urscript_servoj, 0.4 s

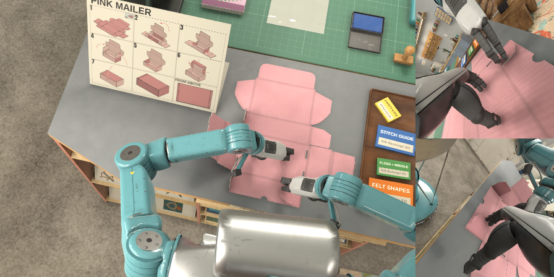R joints 65 45 -66 134 61 -80 -3, 375 -112 35, 17 -24 -96, 17 96 -21, 96, tips 16 -12 123, 22 109 123, 4 105 125. L joints 65 28 -67 109 58 -65 -12, 471 5 18, 22 2 -98, -18 98 -2, 71, tips 14 -3 124, 21 -90 125, 4 -89 125. Torso joints 263. Base. Camera -19 97 1283, 37 8 -93, 22 -97 1
servoj([1.1428, 0.7791, -1.1538, 2.3465, 1.0714, -1.3980, -0.0585]) # right
rq_move(0) # right
set_thumb([0.016, -0.012, 0.123]) # right
set_index([0.022, 0.109, 0.123]) # right
set_middle([0.004, 0.105, 0.125]) # right
servoj([1.1368, 0.4834, -1.1649, 1.9000, 1.0053, -1.1266, -0.2084]) # left
rq_move(67) # left
set_thumb([0.014, -0.003, 0.124]) # left
set_index([0.021, -0.090, 0.125]) # left
set_middle([0.004, -0.089, 0.125]) # left
set_torso([0.263])
set_base([0.000, 0.000, 0.0000])

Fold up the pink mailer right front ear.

servoj([1.1459, 0.9106, -1.0518, 2.3928, 1.2038, -1.3169, -0.1227]) # right
rq_move(15) # right
set_index([0.020, 0.099, 0.126]) # right
set_middle([0.005, 0.107, 0.125]) # right
servoj([1.1055, 0.4925, -1.1714, 1.8798, 0.9972, -1.0862, -0.2293]) # left
rq_move(107) # left
set_thumb([0.015, -0.007, 0.125]) # left
set_index([0.021, -0.088, 0.126]) # left
set_torso([0.262])
set_base([0.000, 0.000, 0.0007])
